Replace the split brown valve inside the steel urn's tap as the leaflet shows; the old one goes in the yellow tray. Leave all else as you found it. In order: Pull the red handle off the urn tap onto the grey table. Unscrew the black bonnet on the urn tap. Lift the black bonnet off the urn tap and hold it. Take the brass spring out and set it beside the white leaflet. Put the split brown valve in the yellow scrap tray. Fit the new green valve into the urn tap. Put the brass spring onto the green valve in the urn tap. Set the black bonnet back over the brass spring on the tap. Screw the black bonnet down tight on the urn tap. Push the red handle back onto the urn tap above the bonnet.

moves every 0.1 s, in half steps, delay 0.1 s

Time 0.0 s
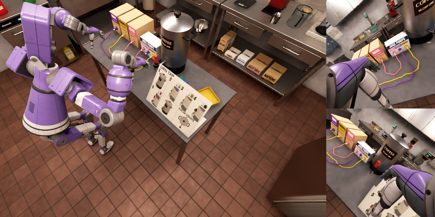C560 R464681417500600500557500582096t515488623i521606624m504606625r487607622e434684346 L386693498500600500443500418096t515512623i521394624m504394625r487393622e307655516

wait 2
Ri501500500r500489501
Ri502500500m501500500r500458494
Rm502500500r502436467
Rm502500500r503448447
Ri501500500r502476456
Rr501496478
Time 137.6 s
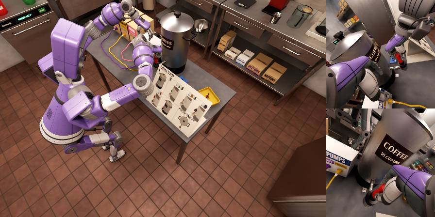C560 R488706471501600502587498549005t516533624i516559625m507546562r490543556e474670383 L469687504500600500404500527052t515487624i523419626m506419625r490460566e382672501

hold
R499496498
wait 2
R500498500t500508498i501492498
R500500500t500499500i500499500
Ri500501500
Rt500499500i500501500
Rt500498500i500502500
Rt500497500i500503500
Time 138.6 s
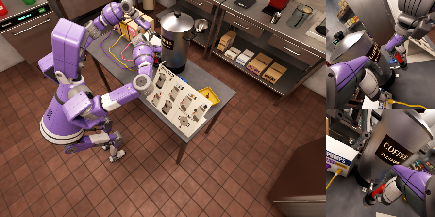C560 R487705471501600501587498549008t517530624i516562625m507545563r490543556e474669383 L469687504500600500404500527052t515487624i523419626m506419625r490460566e382672501

Rt499491500i499510500m500498503r500499504
Rt499490500i499511500m500498507r500498506
Rm499498507r500498508
R500502500m499500508
R500502500m499501507r500500504
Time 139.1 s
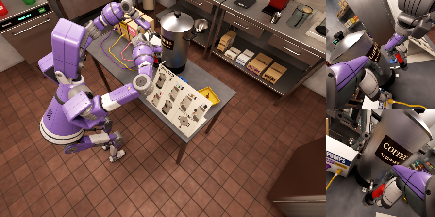C560 R487705471501600501587498549023t516520624i515574625m507543568r490540563e474669383 L469687504500600500404500527052t515487624i523419626m506419625r490460566e382672501

R502488499m500501507
R502470499r500500502e494480502
R501450502e490468501
R496442499m500500499
R486444488m500500499
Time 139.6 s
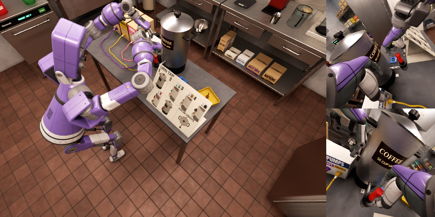C560 R488697471501600501587499549025t515519624i515574625m506544576r490540566e473666384 L469687504500600500404500527052t515487624i523419626m506419625r490460566e382672501

R473456475
R458466458
R449476449
R453484454
R467492466
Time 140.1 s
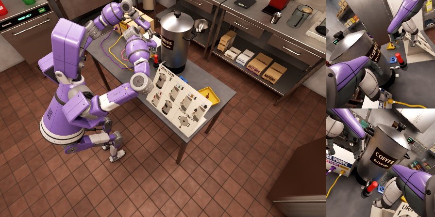C560 R478688462501600502587498549025t515519624i515574625m506543575r490540566e473660378 L469687504500600500404500527052t515487624i523419626m506419625r490460566e382672501

R484498482
hold
hold
hold
hold
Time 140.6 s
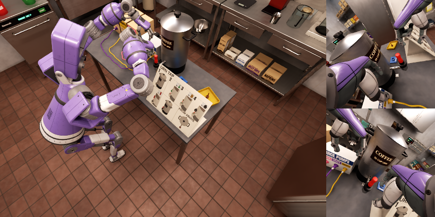C560 R475687458501600501587498549025t515519624i515574625m506543575r490540566e473660375 L469687504500600500404500527052t515487624i523419626m506419625r490460566e382672501

hold
hold
hold
hold
hold
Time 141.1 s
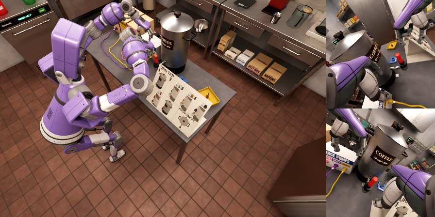C560 R475687458501600501587499549025t515519624i515574625m506543575r490540566e473660375 L469687504500600500404500527052t515487624i523419626m506419625r490460566e382672501

done
